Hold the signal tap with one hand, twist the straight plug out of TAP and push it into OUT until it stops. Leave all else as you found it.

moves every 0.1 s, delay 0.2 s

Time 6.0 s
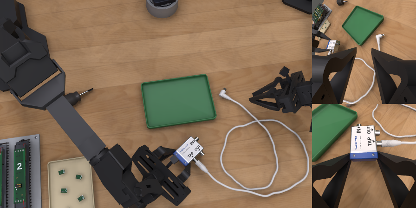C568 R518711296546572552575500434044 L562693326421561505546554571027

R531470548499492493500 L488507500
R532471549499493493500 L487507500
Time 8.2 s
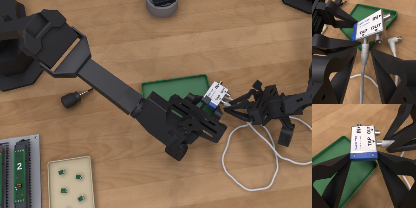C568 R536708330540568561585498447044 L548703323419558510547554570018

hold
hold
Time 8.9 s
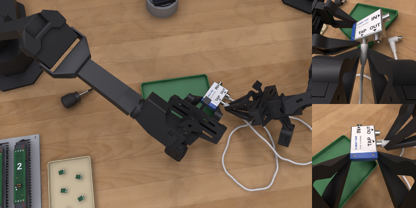C568 R536708329540568561584498447044 L548703323419558510547554570012

R504489509500497498500 L512491488514498488500
R503490511500496498500 L515492487516497487500
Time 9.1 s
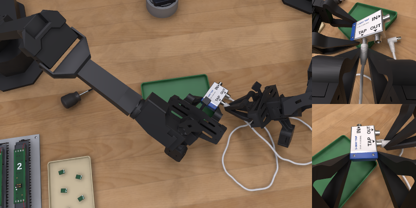C568 R536708329541568561584498446044 L548703323423561515550545574012

R503490513500495498500 L519492486516497487500
R504491514 L522492484515496487500
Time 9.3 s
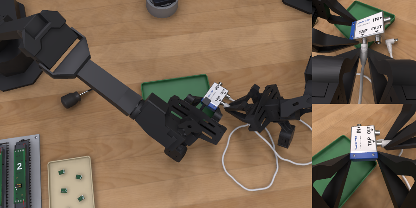C568 R536708329541568561584498446044 L548703323427565522554533578012

R504491515 L524491482512495489500
R504491516500494498500 L526486479502494496500
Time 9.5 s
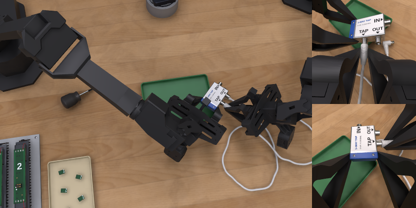C568 R535707329540568561584499446044 L548703323431567528555524580012

R503491517 L528481476491493503500
R503492518 L528481474482492509500
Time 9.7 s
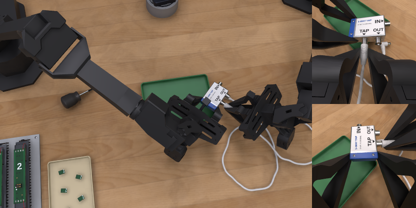C568 R536707329541568562584498446044 L548703324436569534557512581012

L530480473477491512500
R504492519500493498500 L531480472475490513500
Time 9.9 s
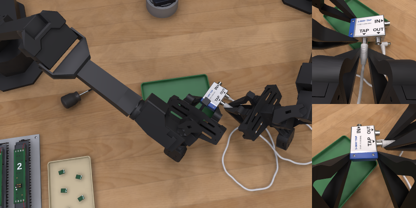C568 R535707329540568562584499446044 L548703323433568531557519580012

L532480472475490514500
L532480472476489513500
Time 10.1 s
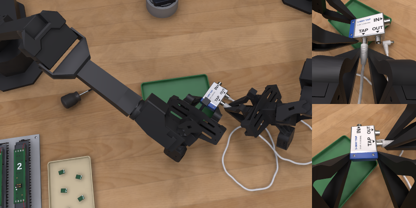C568 R535707329540568562584499447044 L548703323428566523555533577012

L533481472479489512500
L533481473485489508500
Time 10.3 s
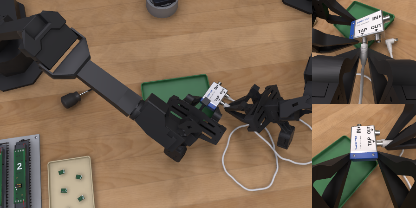C568 R535707329540568562585499447044 L548703323423562516552545573012

hold
hold
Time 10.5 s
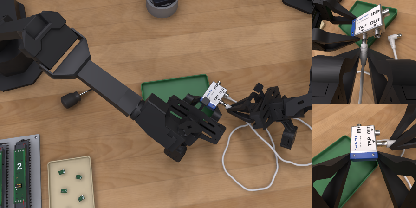C568 R535707330538568563586499449044 L551703320420560509547553571012

L495481500495500502500
L494481500
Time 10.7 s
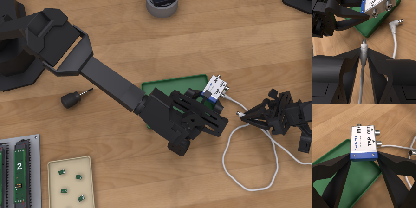C568 R536707334536567564588499452044 L557703316419559502542555572012

hold
hold
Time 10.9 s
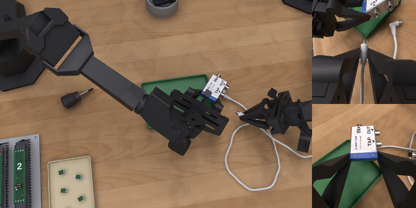C568 R536707334536567564588499452044 L557703317419558502542555572012

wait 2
L498480507500496503500
L497479517504492504500
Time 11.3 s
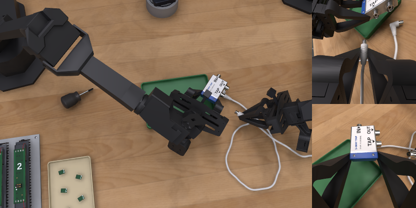C568 R536707334536567564588499452044 L556703316419558502542556572012

L497479527506490505500
L496481532506490505500
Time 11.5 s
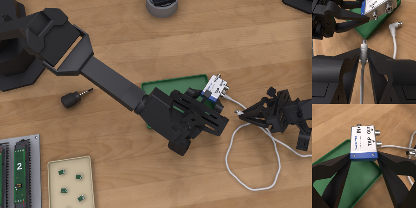C568 R536707334536567564588499452044 L557702319418557501539554575012

L494484531506491504500
L494486526505491504500
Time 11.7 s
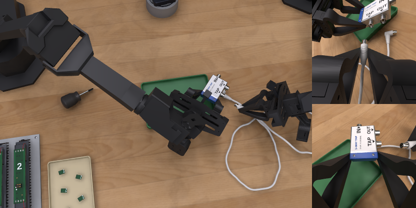C568 R536707334536567564588499452044 L556702323417556500535551579012

L494486517504492504500
L496485509503494503500
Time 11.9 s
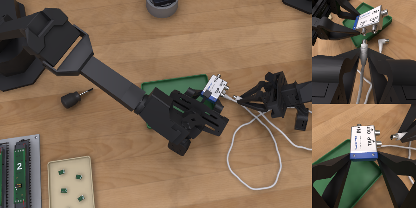C568 R536707334536567564588499452044 L556702328416555499530548583012

hold
hold
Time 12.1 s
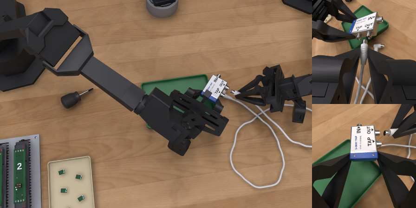C568 R536707334536567564588499452044 L555702331416554497526545586012

L497485499
L497485499497499502500
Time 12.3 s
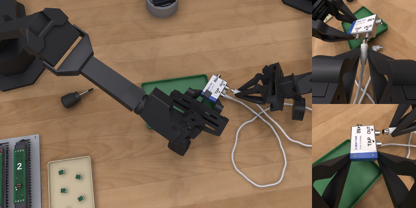C568 R536707334536567564588499452044 L555702332416554497524543587012

hold
hold
L497486499496499500500
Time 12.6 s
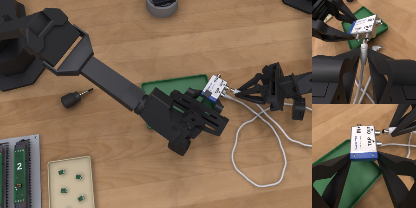C568 R536707334536567564588499452044 L555702332416553497524543587012

L497487499496499499500
L496487499496499499500
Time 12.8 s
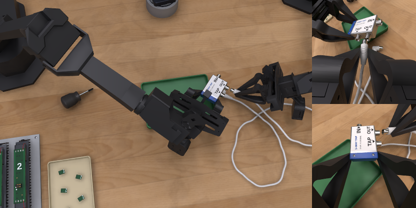C568 R536707334536567564588499452044 L555702332415553497523543587012

L497487499496499499500
hold
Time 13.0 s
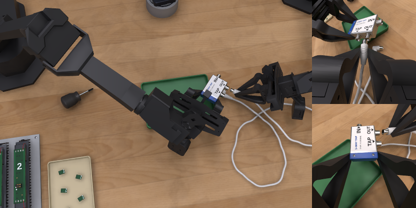C568 R536707334536567564588499452044 L555702332416554496523543587012

hold
L498487500
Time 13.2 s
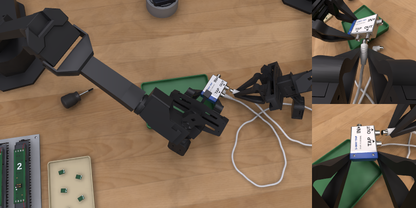C568 R536707334536567564588499452044 L554702332416555495523543587012

L497487500
L495487501
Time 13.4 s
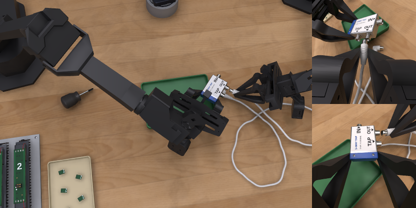C568 R536707334536567564588499452044 L554702332417555495523543587012

L493486502
L494486503
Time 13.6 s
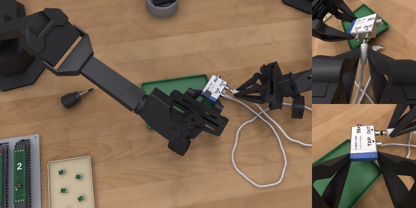C568 R536707334536567564588499452044 L554702332417555495523543587012

L496487504
L497487504
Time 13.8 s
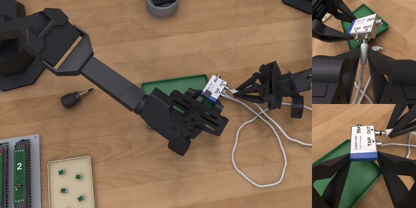C568 R536707334536567564588499452044 L554703332417556495523543587012

L496488504496502501500
L495490501496507499500
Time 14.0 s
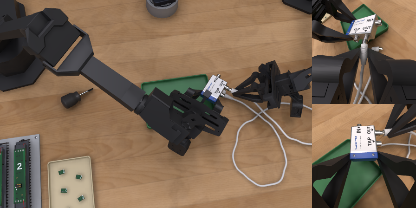C568 R536707334536567564588499452044 L554703333417556495523543587012

L493493499495513496500
L492493497494518494500
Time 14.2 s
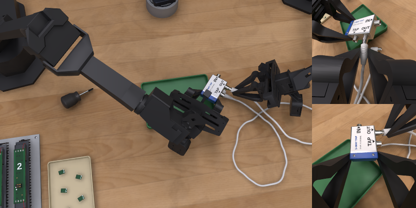C568 R536707334536567564588499452044 L554703333417555495523543587012

L491493495494519493500
R502491497 L492493496495514495500
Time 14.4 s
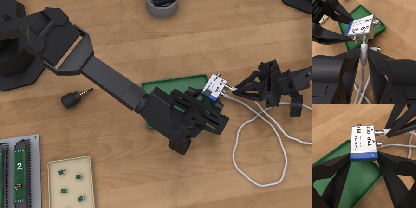C568 R536708335536567565588499452044 L553703334418558500531544584012

hold
hold
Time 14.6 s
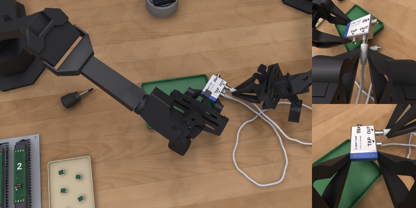C568 R536708334536568564588499452044 L553703333420560505539545581012

hold
hold
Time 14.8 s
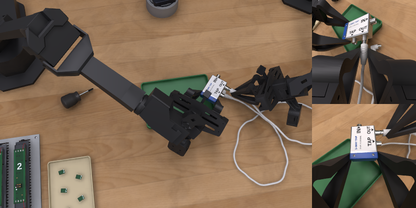C568 R536708334536568564588499452044 L553702333422562508544545578012

R505489495499502497500 L490496506500502502500
R506487491499503497500 L485497512502503502500
R508486485498505496500 L477495519507506501500
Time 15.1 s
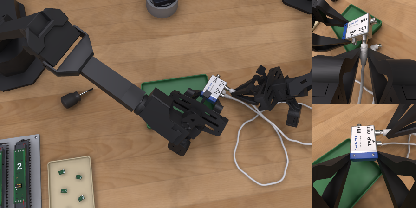C568 R536708334536568564588499452044 L553702333423563508545545577012

R508485479498508496500 L469493526512508498500
R508485473498510495500 L462492530516511494500
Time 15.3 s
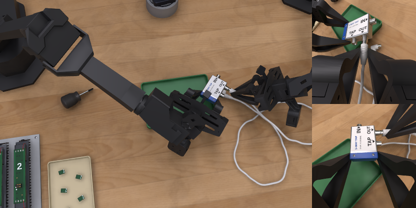C568 R536708334536568564588499452044 L552703333422562509544543579012

R508484468498512495500 L457491534517514491500
R507483468499512496500 L454491535519515489500
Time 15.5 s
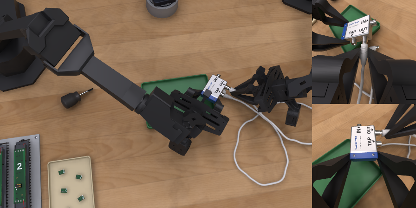C568 R536708334536568564588497452044 L553703334424564515545534583012

R505483469 L453491536520514488500
L453491536519514489500
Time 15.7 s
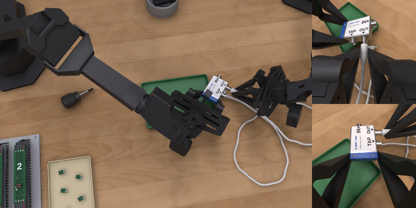C568 R537708334537568563588496452044 L553703334427566520547526584012

L454491536516514491500
L454491535510513495500
